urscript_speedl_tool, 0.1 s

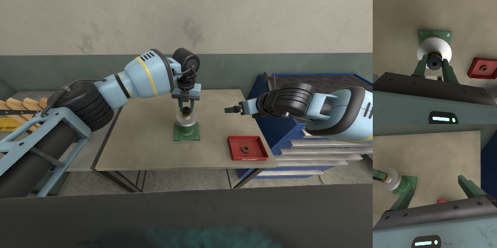R 224 354 389, -22 72 66, 95 0 32, 110. L 0 389 415, 1 100 1, 99 -1 -15, 36. Base. Head -2 50. Camera 559, 0 77 64, 100 0 0

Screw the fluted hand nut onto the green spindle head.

speedl(in_tool([0.000, 0.000, 0.000, 0.00, 0.00, 0.00]), a=5) # right
rq_move(0) # right
speedl(in_tool([0.004, 0.002, 0.002, -0.01, 0.01, 2.17]), a=5) # left
rq_move(201) # left
set_base([0.000, 0.000, 0.00])
set_head([0.00, 0.00])
